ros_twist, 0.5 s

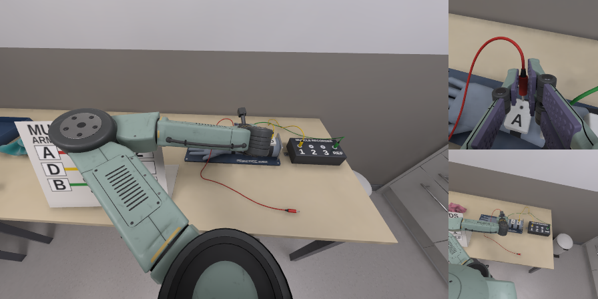R 729 -35 131, 83 20 -51, 23 -97 0, 11. Base. Camera 236 1 531, 68 1 -73, 1 -100 0

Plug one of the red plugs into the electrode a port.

twist: {linear: {x: -0.005, y: 0.001, z: -0.014}, angular: {x: 0.00, y: 0.00, z: 0.00}}
gripper: {position: 0.000}
cmd_vel: {linear: {x: 0.000, y: 0.000}, angular: {z: 0.000}}
